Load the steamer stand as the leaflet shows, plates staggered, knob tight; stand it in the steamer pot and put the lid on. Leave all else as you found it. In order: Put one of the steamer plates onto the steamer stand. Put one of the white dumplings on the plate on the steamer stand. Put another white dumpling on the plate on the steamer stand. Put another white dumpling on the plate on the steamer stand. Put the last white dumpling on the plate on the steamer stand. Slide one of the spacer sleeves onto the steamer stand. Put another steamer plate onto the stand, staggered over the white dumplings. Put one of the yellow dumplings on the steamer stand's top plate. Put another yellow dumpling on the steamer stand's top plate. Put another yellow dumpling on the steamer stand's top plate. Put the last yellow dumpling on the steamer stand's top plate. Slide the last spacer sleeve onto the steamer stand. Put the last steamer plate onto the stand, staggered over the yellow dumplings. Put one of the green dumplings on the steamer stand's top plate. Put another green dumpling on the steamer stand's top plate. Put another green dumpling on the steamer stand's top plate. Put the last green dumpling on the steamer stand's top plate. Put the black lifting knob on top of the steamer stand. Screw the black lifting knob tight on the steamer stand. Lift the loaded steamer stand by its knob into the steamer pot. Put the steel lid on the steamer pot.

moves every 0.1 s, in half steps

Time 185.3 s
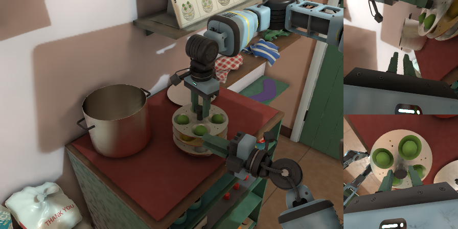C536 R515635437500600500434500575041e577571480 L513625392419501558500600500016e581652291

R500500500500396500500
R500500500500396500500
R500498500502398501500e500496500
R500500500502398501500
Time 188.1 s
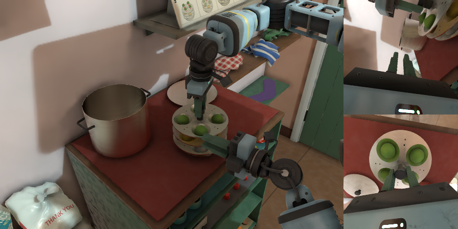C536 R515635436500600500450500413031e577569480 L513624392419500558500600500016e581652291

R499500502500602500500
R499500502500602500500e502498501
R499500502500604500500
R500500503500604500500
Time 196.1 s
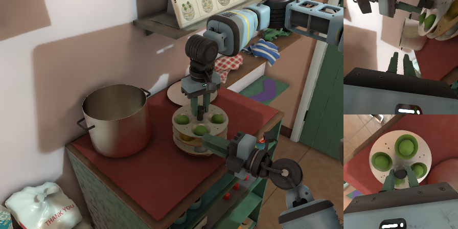C536 R514635436500600500407500463030e577569480 L513624392419500558500600500016e581652291

R500498503498602499500
R500498503498602499500e500498500
R500498503500604497500
R502498501500604497500
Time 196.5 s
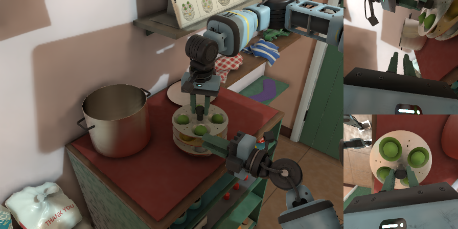C536 R514635436500600500408500539030e577570480 L513625392419501558500600500016e581652291

R502498501500602497500e500498500
R502498501498602499500
R502498501498602499500
R502498501498602499500e500498500
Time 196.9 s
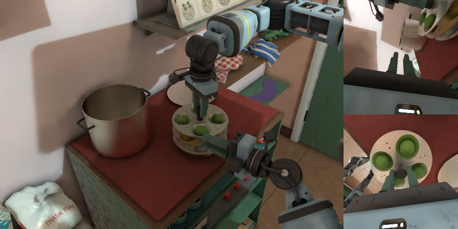C536 R514635437499600500461499592030e577571480 L513624392419501558500600500016e581652291

R502498501498604499500
R502498501498604499500
R502498501498602499500
R502498501498602499500e500498500
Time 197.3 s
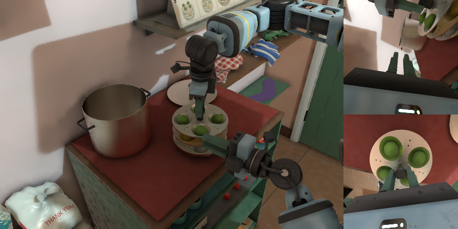C536 R514635437500600501537499593030e577571480 L513625392419501558500600500016e581652291

R502498501497602500500
R500498500497598500500
R500498500497570500500
R500500500497538500500
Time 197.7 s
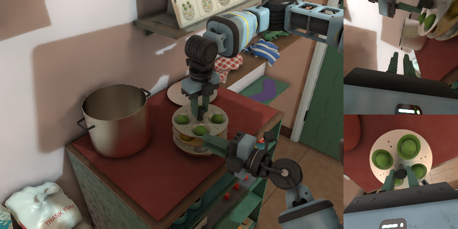C536 R514635437500600501586499551030e577571480 L513625392419501558500600500016e581652291

R500500500497524500500e502494501
R500500500499522502500
R500502500500522500500
R500502500500522500500
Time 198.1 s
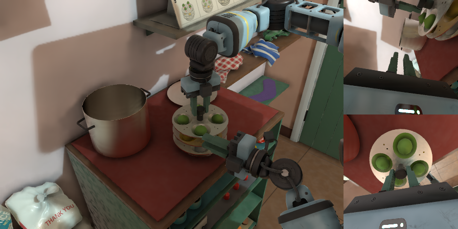C536 R514635437500600500594500535030e577571480 L513625392419501558500600500016e581652291

R500504500500522500500
R500504500500524500500
R500504500500532500500
R500504500500538500500
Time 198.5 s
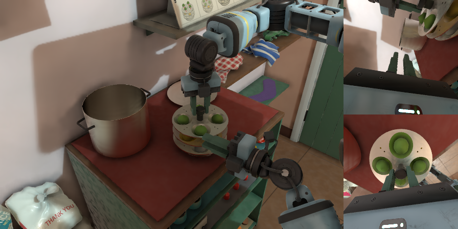C536 R514635437500600500598500518030e577571480 L513625392419501558500600500016e581652291

R500504500500532500500
R500504500500522500500
R500504500500518500500
R500504500500518500500
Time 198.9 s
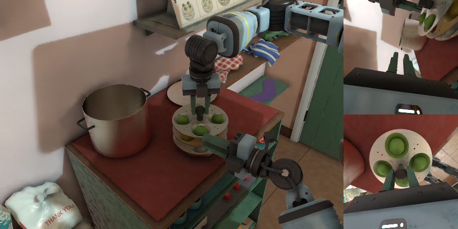C536 R514635437500600500600500501031e577572480 L513625392419501558500600500016e581652291

R500504500500518500500
R500504500500518500500
R500504500500518500500
R500504500500516500500
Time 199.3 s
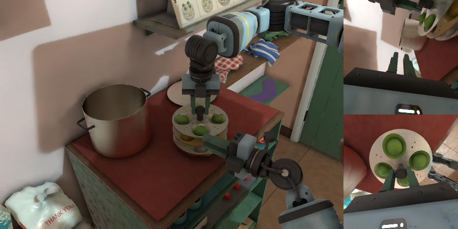C536 R514635437500600500599500489031e577572480 L513625392419501558500600500016e581652291

R500504500500516500500e500494500
R500504500500516500500
R500504500500516500500
R500504500498518499500
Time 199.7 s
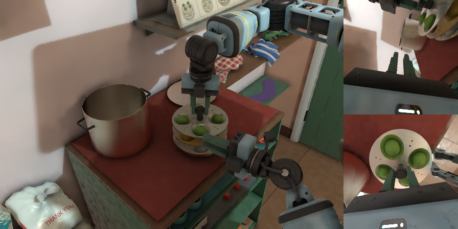C536 R514635437500600501598500479030e577571480 L513624392419500558500600500016e581652291

R500502500498528499500
R500502500500536500500
R500502500500526500500
R500502500500512500500
